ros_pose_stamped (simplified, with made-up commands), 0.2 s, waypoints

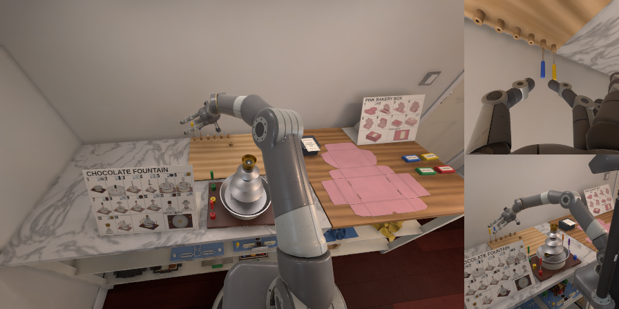R 860 359 199, 55 42 -72, -58 81 3, 26, tips 0 -26 176, 30 124 157, 0 23 178, -30 120 161. Base. Camera 21 160 782, 70 3 -71, 4 -100 0
pose: {position: {x: 0.8600, y: 0.3592, z: 0.1994}, orientation: {x: -0.279, y: 0.886, z: 0.125, w: 0.350}}
gripper: {position: 0.0257}
thumb: {thumb_x: 0.0000, thumb_y: -0.0258, thumb_z: 0.1758}
index: {index_x: 0.0303, index_y: 0.1243, index_z: 0.1570}
middle: {middle_x: 0.0000, middle_y: 0.0232, middle_z: 0.1782}
ring: {ring_x: -0.0303, ring_y: 0.1204, ring_z: 0.1609}
base: {forward: 0.0000, left: 0.0000, turn_left: 0.000}

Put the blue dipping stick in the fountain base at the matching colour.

pose: {position: {x: 0.8746, y: 0.3752, z: 0.1903}, orientation: {x: -0.293, y: 0.876, z: 0.125, w: 0.363}}
gripper: {position: 0.0259}
thumb: {thumb_x: 0.0000, thumb_y: -0.0262, thumb_z: 0.1758}
index: {index_x: 0.0303, index_y: 0.1238, index_z: 0.1577}
middle: {middle_x: 0.0000, middle_y: 0.0241, middle_z: 0.1782}
ring: {ring_x: -0.0303, ring_y: 0.1244, ring_z: 0.1569}
